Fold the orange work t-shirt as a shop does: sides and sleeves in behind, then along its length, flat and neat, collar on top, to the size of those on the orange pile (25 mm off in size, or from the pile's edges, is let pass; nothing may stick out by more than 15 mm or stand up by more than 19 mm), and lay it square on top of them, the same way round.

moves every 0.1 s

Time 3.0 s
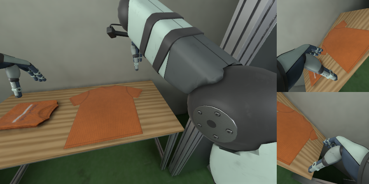C535 R495537357500600500493500600081t513490603i518589604m503590605r489590602e526522274 L409545324499600500507500400081t513510603i518411604m503411605r489410602e452512256 E496535

R501479498e500480502 L501480498e500480502
R501479498e500480502 L501479499e500480502
R502479499e500480502 L501478499e499479501
R502479499e500480502 L502479499e500479501
R502482499e501479501 L502482499e502480503
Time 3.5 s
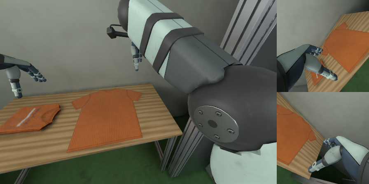C535 R495537357500600500493500600081t513490603i518589604m503590605r489590602e526521274 L409545324500600500507500400081t513510603i518411604m503411605r489410602e453511256 E496535

R502486498e503479500 L501485499e503482504
R501490498e502487501 L501490498e501488503
R501494498e500495501 L502494498e500495501
L502497499
hold
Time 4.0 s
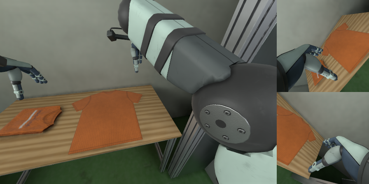C535 R495539357500600500493500600081t513490603i518589604m503590605r489590602e527520273 L409547324499600500507500400081t513510603i518411604m503411605r489410602e453511257 E496535

hold
hold
E507501
E529506
R502499499 E561513
E591520
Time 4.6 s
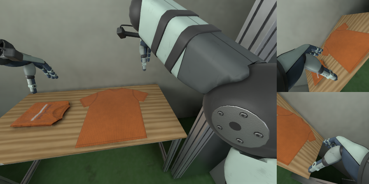C536 R508538357500600500503500600081t513490603i518589604m503590605r489590602e531520270 L419546333499600500496500400081t513510603i518411604m503411605r489410602e456511262 E502536

E605523
E599521
E573515
hold
hold
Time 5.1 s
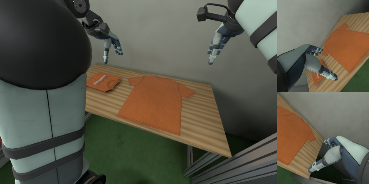C542 R563536340500600500547500588081t513490603i518589604m503590605r489590602e545518253 L473544359500600501452500412081t513510603i518411604m503411605r489410602e475509278 E529542

hold
hold
hold
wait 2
E491508
E468529
